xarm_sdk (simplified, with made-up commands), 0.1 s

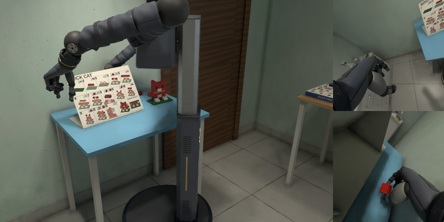R 510 -376 39, 2 -1 -100, 69 73 0, 16, tips 15 24 124, 15 66 125, 6 44 69, -10 40 61, -21 40 55. L 291 449 373, 0 0 -100, -94 34 0, 31, tips 15 -15 124, 15 -78 125, 6 -43 74, -10 -40 66, -21 -40 59. Base. Camera -213 1351 722, 14 -91 -39, -99 -15 -1
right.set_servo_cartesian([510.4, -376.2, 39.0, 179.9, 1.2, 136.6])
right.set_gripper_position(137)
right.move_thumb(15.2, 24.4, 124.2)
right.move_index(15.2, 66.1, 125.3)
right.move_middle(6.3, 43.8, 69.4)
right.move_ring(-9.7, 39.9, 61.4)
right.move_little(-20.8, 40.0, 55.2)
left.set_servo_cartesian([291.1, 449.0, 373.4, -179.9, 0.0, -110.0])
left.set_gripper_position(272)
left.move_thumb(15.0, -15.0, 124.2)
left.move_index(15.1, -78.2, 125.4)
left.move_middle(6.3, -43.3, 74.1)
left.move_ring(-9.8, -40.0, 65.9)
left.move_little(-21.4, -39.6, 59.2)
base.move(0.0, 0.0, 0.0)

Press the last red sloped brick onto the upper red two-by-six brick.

right.set_servo_cartesian([483.1, -406.3, 39.0, 179.9, 4.8, 142.6])
right.set_gripper_position(5)
right.move_thumb(16.2, 36.0, 121.7)
right.move_index(17.2, 55.6, 122.9)
right.move_middle(6.3, 43.8, 66.4)
right.move_ring(-9.7, 39.9, 58.4)
right.move_little(-20.8, 40.0, 53.2)
left.set_servo_cartesian([291.1, 448.8, 373.6, -179.9, 0.1, -110.0])
left.set_gripper_position(273)
left.move_thumb(15.0, -15.1, 124.2)
left.move_index(15.2, -77.7, 125.4)
left.move_middle(6.3, -43.3, 74.2)
left.move_ring(-9.9, -39.9, 65.5)
left.move_little(-21.2, -39.6, 59.3)
